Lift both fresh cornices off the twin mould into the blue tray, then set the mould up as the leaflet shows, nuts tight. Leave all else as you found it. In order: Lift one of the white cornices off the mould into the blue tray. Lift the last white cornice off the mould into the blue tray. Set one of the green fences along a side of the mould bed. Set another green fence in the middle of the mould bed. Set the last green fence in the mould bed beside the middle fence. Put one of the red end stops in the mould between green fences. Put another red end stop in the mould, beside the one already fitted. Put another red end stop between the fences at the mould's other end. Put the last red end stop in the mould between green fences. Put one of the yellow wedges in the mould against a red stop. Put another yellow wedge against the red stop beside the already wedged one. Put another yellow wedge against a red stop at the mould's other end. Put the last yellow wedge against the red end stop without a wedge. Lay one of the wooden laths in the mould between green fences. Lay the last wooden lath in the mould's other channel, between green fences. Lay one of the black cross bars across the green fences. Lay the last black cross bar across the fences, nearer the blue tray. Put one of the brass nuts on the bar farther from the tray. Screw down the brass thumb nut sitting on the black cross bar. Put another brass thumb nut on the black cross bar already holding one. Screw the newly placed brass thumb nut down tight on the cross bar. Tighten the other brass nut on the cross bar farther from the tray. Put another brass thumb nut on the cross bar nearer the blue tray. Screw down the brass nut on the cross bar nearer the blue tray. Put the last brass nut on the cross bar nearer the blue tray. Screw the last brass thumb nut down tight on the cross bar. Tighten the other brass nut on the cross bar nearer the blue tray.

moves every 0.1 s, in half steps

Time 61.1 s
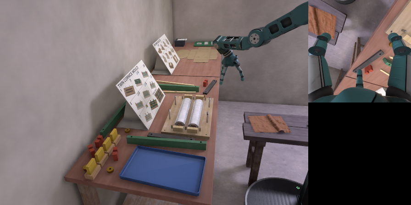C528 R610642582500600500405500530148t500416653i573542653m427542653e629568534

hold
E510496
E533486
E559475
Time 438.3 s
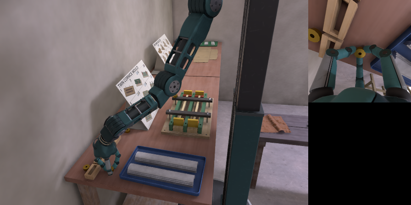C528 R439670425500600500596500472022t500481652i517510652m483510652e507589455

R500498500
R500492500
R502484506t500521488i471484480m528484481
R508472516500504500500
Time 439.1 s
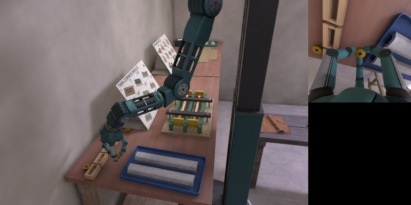C528 R447662438503600498590497457022t500481651i517510652m483510652e516596464

R569476583500536494500i469483478m530484479
R573476582501538496500i469483478m530484479
R576476579501538497500i469484479m530484480
R578478578501538497500i469484479m529485480
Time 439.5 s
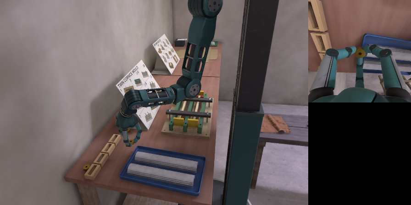C528 R461657453504600496577495437022t500481651i517510652m483510652e530602474

R578480578501538496500i469484479m529485480
R576480581501538496500i470484479m529485480
R574480581501536496500i470484479m529485480
R571480585502534493500i469484479m529485480
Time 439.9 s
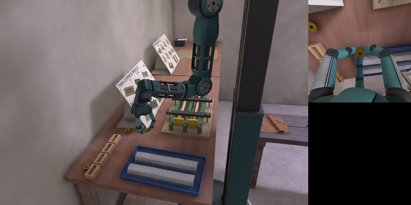C528 R478652471505600495555492417022t500481651i517510652m483510652e544605482

R568480586502534493500i469484479m530485480
R566482587502536493500i469484478m530485480
R565484589500536494500i469484478m530485480
R561484593500536494500i469484478m530485480
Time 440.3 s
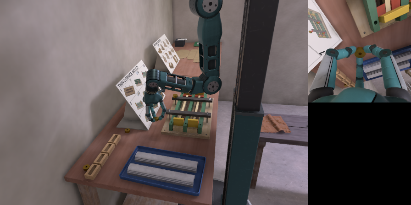C528 R491649487508599493535490407022t500481651i517510652m483510652e556604485

R562484594502536493500i469484479m530485480
R561484593504536492500i469484479m530485480
R563484592504536494500i469484479m530485480
R566486589504538494500i469484479m530486480
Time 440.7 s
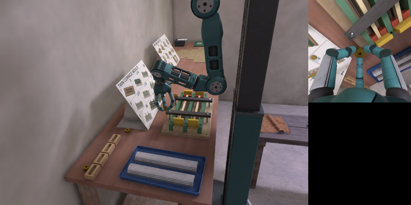C528 R506645508510599490506490401022t500481651i517510652m483510652e562603480

R571486585505538496500i469485479m530486480
R578488580506536498500i469485479m530486480
R586488573508534499500i469485479m530486480
R592490564508532499500i469485479m530486480
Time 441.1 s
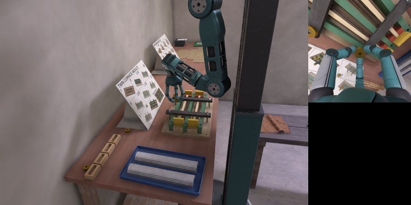C528 R522642524508599491480493402022t500481651i517510652m483510652e563603472

R595490557509528501500i469485478m530486480
R600492551507526502500i469485478m530486480
R603494543507524502500i469485478m530486479
R606494540510522503500i468485478m531486479
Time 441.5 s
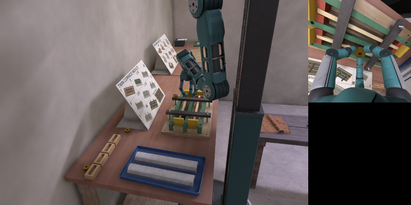C528 R540641532505600493464495407022t500481651i517510652m483510652e557601462

R607494537510518503500t500523487i468485478m531486479
R609496535508516504500i468485478m531486479
R601498531508514504500i468485478m531486479
R589504527507512502500i468485477m531486479
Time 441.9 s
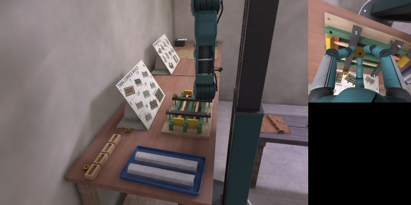C528 R564640540500600498452499412022t500481651i517510652m483510652e545602462

R563506520504508501500i468485477m531486479
R536508510i468485478m532486479
R515506505i468485478m532486479
Ri468485477m532486479
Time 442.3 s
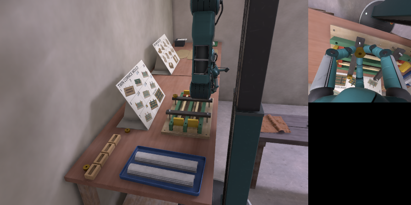C528 R571642542500600499449499414022t500481651i517510652m483510652e542603466

Ri467485477m532486479
Ri468485477m532486479
Ri468485477m532486479
Ri467485477m532486478
Ri467485477m532487478
Ri467485477m532487479
Ri467485477m532487479
Ri467485477m532487478
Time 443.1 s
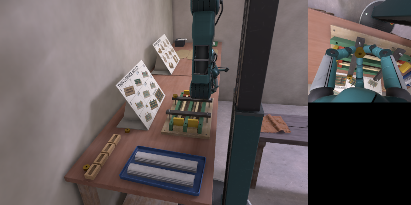C528 R571642542500600500450500414022t500481651i517510652m483510652e543603466

Ri467485477m532487478
R502504499i467485477m532487478
R502508499i467485477m532487478
R502512499499500498500i467485476m532487478
R500516500i467485476m532487478
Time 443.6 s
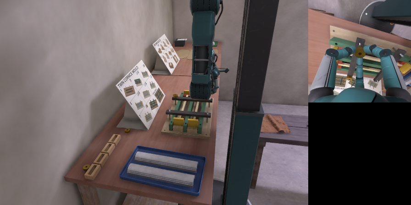C528 R571643542500600500450500414022t500481651i517510652m483510652e542603466

R500522500i467485476m532487478
R500526500i467485476m533487478
R500522500i466485476m533486478
R500518500i466485476m533487478
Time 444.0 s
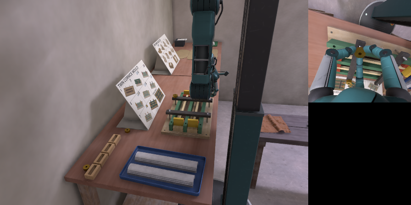C528 R571648542501600499450500414022t500481651i517510652m483510652e542602465

R500514500i466485476m533487478
R500510500i467485477m533487478
Ri467485477m533487478
R500502500i467485476m533487478
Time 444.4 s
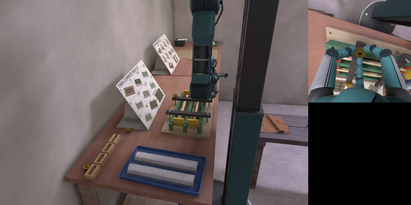C528 R571650542501600499450500414022t500481651i517510652m483510652e542602465

Ri466485476m533487478
Ri466485476m533487478
R500500500i466485476m533487478
Ri467485477m533487478
Ri467486477m533487478
R500502500i466486476m533487478
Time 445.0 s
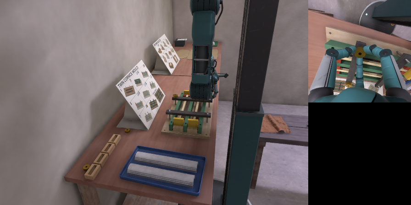C528 R571651542501600499450500414022t500481651i517510652m483510652e542602464

R500506500i466485476m533487478
R500508500i466485476m533487478
R500508500i466486476m533487478
Ri467486477m533487478
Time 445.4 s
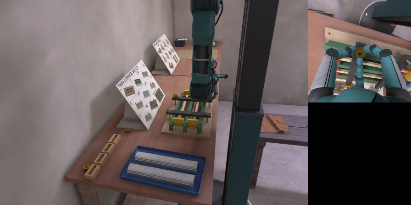C528 R571652542501600499450500414022t500481651i517510652m483510652e542602464

Ri467486477m533487478
Ri466486476m533487478
Ri466486477m533487478
Ri467486477m533487478
R500502500500510500500t500525485i463483472m536485474
R500502500500524500500t500526485i462483471m537485474
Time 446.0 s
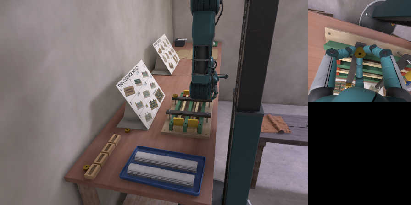C528 R571652542501600499448500415022t500481651i517510652m483510652e542602464

R500502500498550501500i462483471m537485473
R498502501498582501500i462483471m537485473
R498502501500604500500i462483471m537485473
R498502501500612500500i463483471m537485473
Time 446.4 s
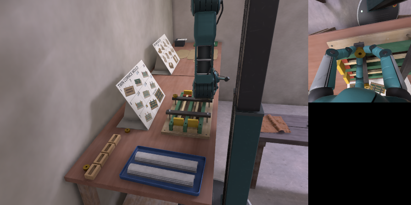C528 R571652542500600499418499443022t500481651i517510652m484510651e546603469

R498502501500612500500i463484472m537485473
R498502501500612500500i463484472m537485474
R499502503497590499500i463484471m537485473
R499500503497546499500i462483471m537485473
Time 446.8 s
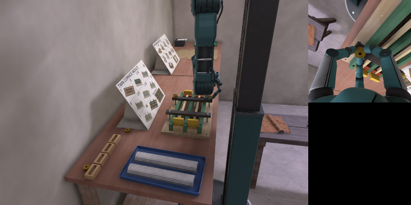C528 R571652541500600500403500523022t500481651i517510652m484509651e548605481

R499500503498514501500i463484473m537485474
Ri463484473m536486474
Ri463484473m536486474
R498500501500498500500t500514493i479491489m520492489
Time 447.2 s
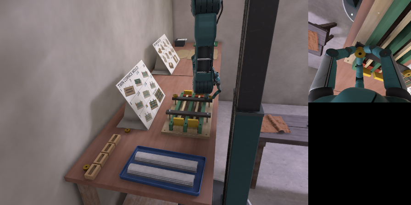C528 R571652541500600499404500530022t500481651i517510652m484509651e548605483

R496498501502496499500t500499500i499500500m501500500
R496498499502492499500i501500500m499500500
R497498499502486499500t500499500i501501500m499501500
R497500499500462500500t500499499i501501499m499501499
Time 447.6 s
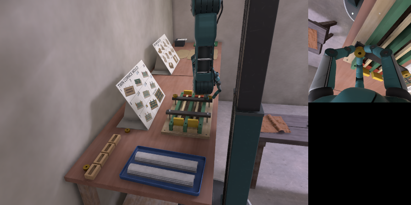C528 R571652541500600500403500524027t500478652i519511653m482511652e548605481

R498500501500428500500t500498499i502501499m499501499
R498500501500402500500t500497500i503502500m497502500
R499500498500392500500t500497500i502501500
R501500497502392499500t500499500m498501500
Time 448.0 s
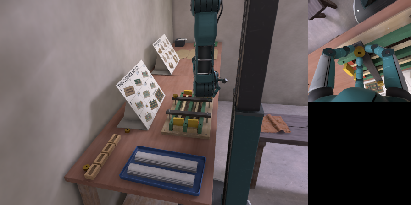C528 R570652542500600499407499463032t500475652i521512652m479512652e546604471

R501500497503394501500i501501500
R502500499502414499500t500500501m499501500
R501498502502454499500t500499501
R501500502m498501501
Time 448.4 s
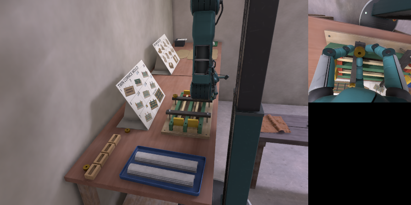C528 R571652541500600500441500419034t500475652i522513652m478512652e542602464

Rt500499500i501501500
Rt500499500
hold
Rt500502500i499499500m502499500
Rt500508500i494496500m507496500
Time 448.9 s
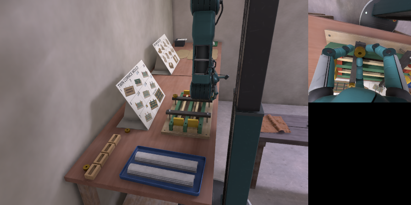C528 R571652542500600500442500418036t500474652i523513652m477513652e542602464

R500500500500502500500t500504499i496498499m503498499
R500500500500504500500t500510496i486492494m514492494
R500500500500508500500t500499500i501500500m503499500
R500498500500516500500t500502500i497498499m503499499
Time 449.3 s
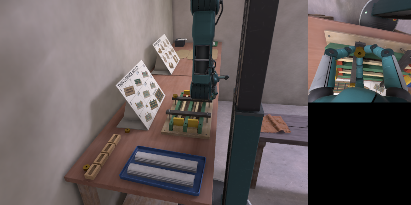C528 R571652541500600500441500419025t500479651i519511651m483510651e542602464

R500498500500526500500t500512495i484491492m515491492
R500500500500556500500t500521489i474485484m525486483
R500500500500588500500i476486485m524486484
R501500502500608500500
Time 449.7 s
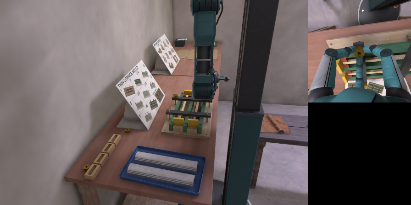C528 R571652541500600500415500448022t500480651i517510651m484509651e545603467

R501498502500612500500t500523487i475485483m526485482
R500498500498612501500t500525486i472483480m529483479
R500498500498608501500t500528483i469482476m532481475
R500498500498572501500m531481475
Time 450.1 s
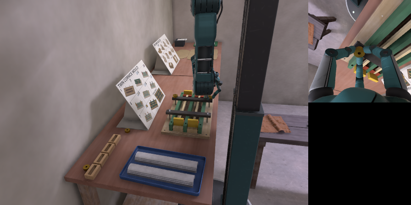C528 R571652542500600500403500524022t500480651i516510651m484509651e548605481

R500498500500530500500
R499498498500506500500t500526485i471483479m529482478
Rt500521489i478486486m522486485
Rt500516492i483489490m518489489
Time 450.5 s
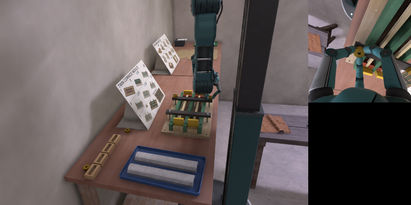C528 R571652542500600500407500537022t500480651i517510651m484509651e548605483

R500498500500498500500t500506498i493496497m507495497
R500498500500496500500t500499500i499500500m501500500
R499498498500490500500i501500500m499500500
R501500497500480500500t500499499i501501499m499501499
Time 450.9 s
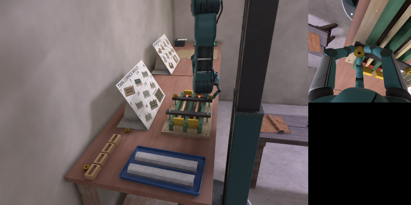C528 R571652542500600500406500534026t500478652i518510652m483510652e548605483

R502500499500446500500t500499499i501501499m499501499
R500500500500408500500t500497499i502501499m498501499
R499500498500388500500t500497500
R499500498500386500500t500499500
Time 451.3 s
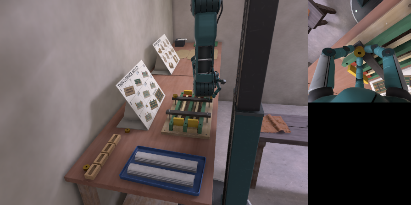C528 R571652542500600499402500479030t500475651i520512651m481511651e547604473

R499500498502390499500t500499501i502501501m497502501
R500500500503396501500t500499501
R500500500502424499500i503501502m497502502
R503500501502462499500t500499500
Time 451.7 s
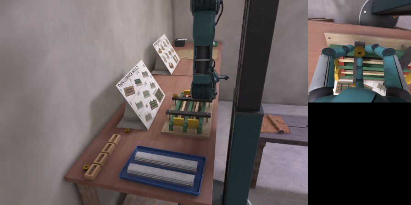C528 R571652541500600500439500421034t500474652i522513652m478513652e543602464

Rm498501501
Rt500499500
Rm501500500
R500500500500502500500t500505501i495497500m506497500
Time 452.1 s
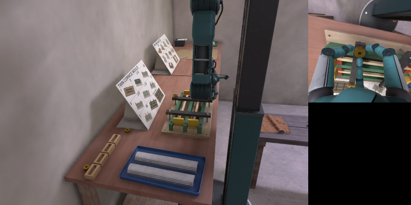C528 R571652541500600500443500418037t500473652i523513652m477513653e542602464

Rt500511501i491495500m509495500
R500500500500504500500t500504499i493496498m506496498
R500500500500506500500t500514493i480489490m519489490
R500500500500512500500t500524486i469482478m531482478
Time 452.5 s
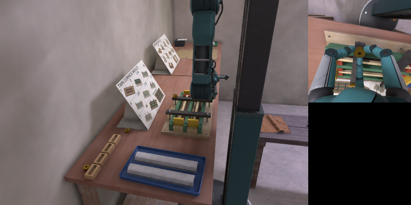C528 R571652541500600500440500420023t500480651i517510652m483510652e542602464

R500498500500522500500t500529483i465480472m535480472
R500498500500548500500i465480472m534480473
R499498498500580500500t500527484
R499496498500604500500
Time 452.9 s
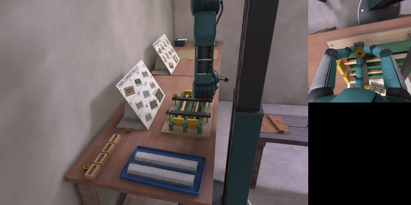C528 R571652542500600500413500451022t500481651i517510652m484509651e545603467

R499498498500612500500
R499498498500612500500
R497496499498612501500
R497496499498584501500
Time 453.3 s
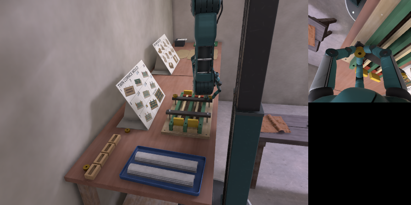C528 R571652542500600500404500528022t500481651i517510652m484509651e548605480

R497496499498542501500
hold
R497496499
Rt500525486i466480474m532482476
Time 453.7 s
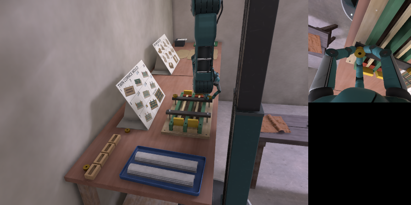C528 R571652542500600500407500537022t500481651i517510652m484509651e548605483

R497496499500498500500t500513494i482489490m517490490
R497498499500496500500t500499500i499500500m501500500
R497498499500490500500i501500500m499500500
R497498499500484500500t500499500i501501500m499501500
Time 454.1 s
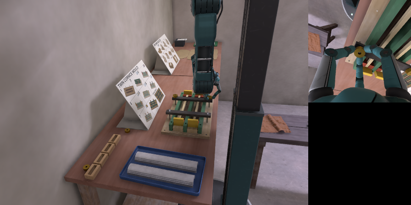C528 R571652542500600500406500533026t500478652i519511653m482510652e548605483

R499500498501456502500t500499499i501501499m499501499
R499500498501418502500t500498499i502501499m498501499
R499500498500392500500t500497499i503502499
R499498498502384499500t500498500i502501500
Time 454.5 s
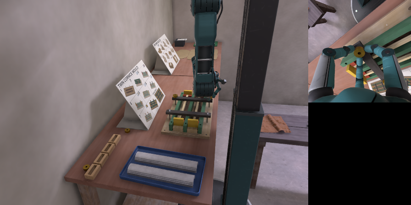C528 R571652541499600499401499485030t500476651i520512652m481511651e547604474

R500498500502388499500
R500500500502394499500t500500501i501501501m498501501
R501500502502412499500t500499501m497501501
R503500501502450499500
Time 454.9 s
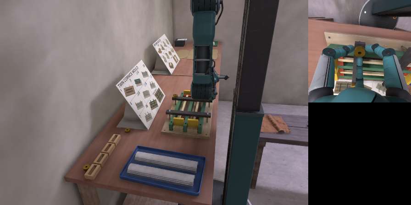C528 R571652542500600500441500419034t500475652i522513652m478512652e543602465

Ri501501500
Rt500499500
hold
Rt500504500i496498500m504498500
Rt500510500i491495500
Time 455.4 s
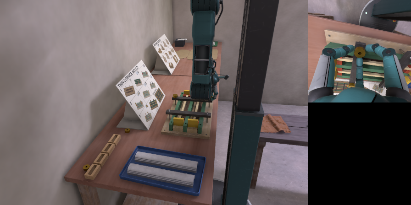C528 R571652541500600500443500418033t500476652i522513652m479512652e542602464

R500500500500502500500m504498500
R500500500500506500500t500501500i496497500m504498500
R497500499500510500500t500498499i500500499m504498500
R497500499500518500500t500504498i494497497m504498498
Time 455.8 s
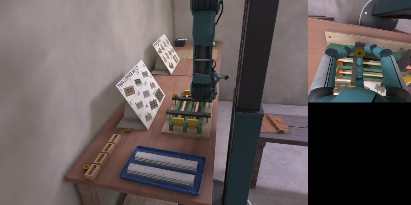C528 R571652541500600500438500421027t500478652i519511653m482510653e543602464

R498500501500538500500t500518493i480488489m517490490
R498500501498572501500t500526488i470483481m525485483
R498500501500598500500t500525487i470482480m526485482
R498500501500610500500t500527485i468481477m529483479
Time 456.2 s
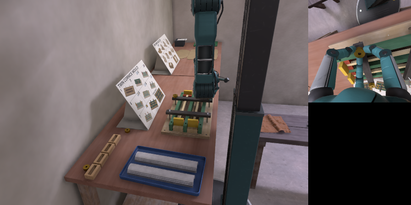C528 R571652541500600500411500455022t500481652i517510652m483510652e546603469

R498500501500614500500t500529482i466480473m532481475
R496500501500614500500t500530481i464479471m534480473
R497498503500596500500t500530482i465479472
R499498503498554501500i465479472
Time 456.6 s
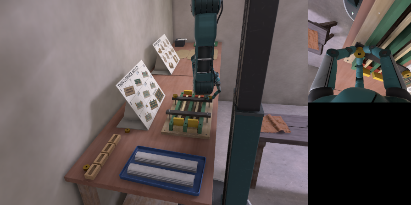C528 R571652541500600500406500533021t500481652i516509652m483510652e548605481

R499498503498520501500
hold
hold
R499498503501498502500t500519490i477486485m522487486
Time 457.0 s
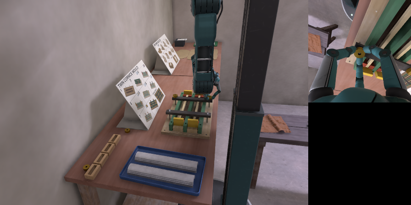C528 R571652541500600500407500537022t500481652i516509652m483510652e548605483

R499498503501494502500t500503498i496497498m504497498
R499498503500488500500t500499500i501500500m499500500
R499500503500476500500t500499500m499501500
R498500501500442500500t500499500i501501500m499501500
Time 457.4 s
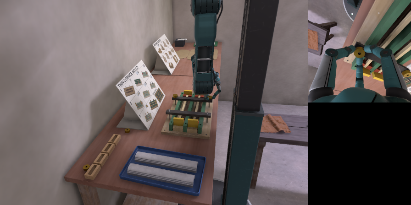C528 R571652541500600500403500524027t500478653i519511653m481511652e548605482

R498500501501408502500t500499500i501501500m498501500
R498500501500388500500t500496499i505503499m496502500
R500500500502384499500t500495499
R499500498502390499500t500496500i503502500
